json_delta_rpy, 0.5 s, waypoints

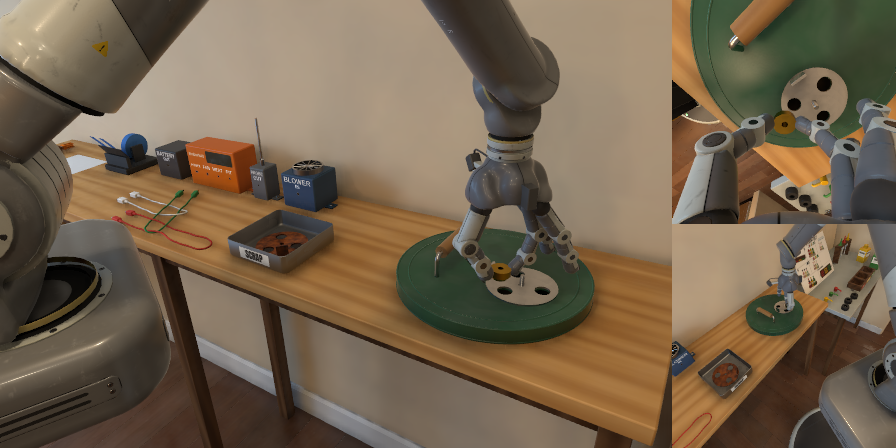R 651 -4 964, 0 0 -100, 97 -26 0, 25, tips 0 -24 175, 30 100 174, 0 24 178, -30 100 174. Camera 146 -482 1379, 39 81 -44, 88 -47 -8

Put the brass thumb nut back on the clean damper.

{"arm": {"position": {"x": 29.3, "y": -0.2, "z": 0.0}, "rotation": {"roll": -0.1, "pitch": -0.1, "yaw": 43.7}, "grip": 0.07, "thumb": {"thumb_x": 0.0, "thumb_y": 12.9, "thumb_z": -4.3}, "index": {"index_x": 0.0, "index_y": -6.1, "index_z": 2.9}, "middle": {"middle_x": 0.0, "middle_y": -20.4, "middle_z": -7.5}, "ring": {"ring_x": 0.0, "ring_y": -2.9, "ring_z": 1.4}}}
